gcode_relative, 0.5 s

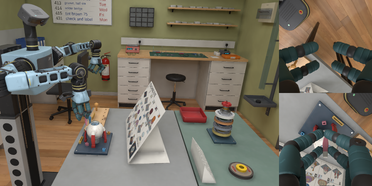R 405 -314 177, 2 3 -100, -64 77 1, 0, tips 19 -10 130, 19 5 129, -19 11 130, -19 -12 131. L 335 342 202, 0 0 -100, 64 77 0, 20, tips 19 18 109, 19 -18 109, -19 -18 109, -19 18 109. Base. Camera 684 -1223 638, -1 94 -34, 100 3 3

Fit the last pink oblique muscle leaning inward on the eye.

T1 G91 G1 X1.8 Y0.5 Z-47.8 A-0.4 B0.0 C2.6 S1.7
T1 M100 (thumb) 0.0 -3.6 1.6
T1 M100 (index) 0.0 5.5 2.0
T1 M100 (middle) 0.0 5.5 2.4
T1 M100 (ring) 0.0 -5.5 2.4
T2 G91 G1 X0.0 Y0.0 Z0.0 A0.0 B0.0 C0.0 S20.0
